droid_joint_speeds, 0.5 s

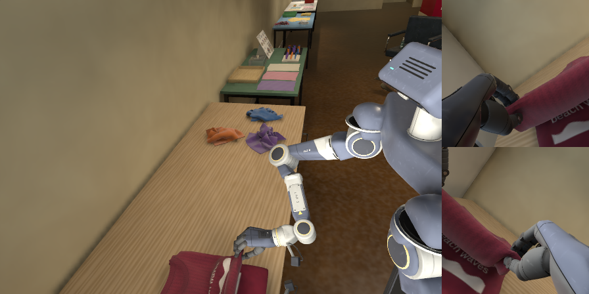R joints 17 59 -122 99 -23 -88 111, 481 9 959, 60 5 -80, 80 7 60, 4, tips 21 39 124, 20 59 126, 4 56 125, -13 51 122, -27 52 109. L joints 102 37 -123 106 -23 -18 56, 509 214 960, 60 -9 -80, -79 12 -61, 5, tips 12 -38 124, 22 -58 126, 4 -58 126, -13 -52 122, -28 -53 109. Torso joints 680. Base. Camera 387 616 1801, 17 -83 -54, -99 -14 -9

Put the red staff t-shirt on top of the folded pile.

[-0.07, -0.16, -0.13, -0.11, -0.17, -0.11, 0.13, 1.00, 0.000, 0.000, 0.000, 0.000, 0.000, 0.000, 0.000, 0.000, 0.000, 0.000, 0.000, 0.000, 0.000, 0.000, 0.000, 0.15, 0.12, -0.32, -0.08, -1.19, 0.06, 1.21, 1.00, 0.000, 0.000, 0.000, 0.000, 0.000, 0.000, 0.000, 0.000, 0.000, 0.000, 0.000, 0.000, 0.000, 0.000, 0.000, -0.001, 0.000, 0.000, 0.000]
